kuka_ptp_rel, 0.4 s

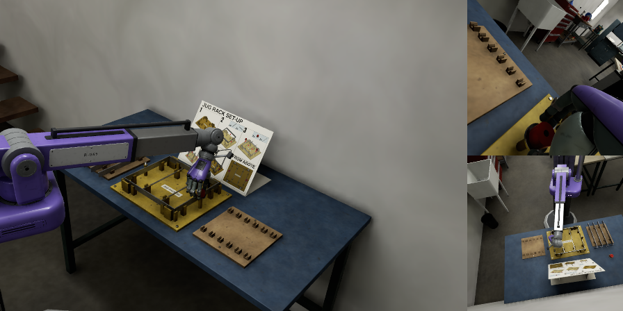R joints -7 81 233 -19 -113 148, 671 6 74, 0 0 -100, -80 -60 0, 41, tips 15 19 122, 21 76 123, 4 75 123, -13 75 119, -28 76 108. Torso joints 698. Base. Camera -5 -1280 1105, 46 73 -50, 87 -49 9

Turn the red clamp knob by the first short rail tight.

PTP_REL {A1 -1.82, A2 -0.29, A3 -22.2, A4 -6.92, A5 5.93, A6 -13.34}
GRIP(40.1)
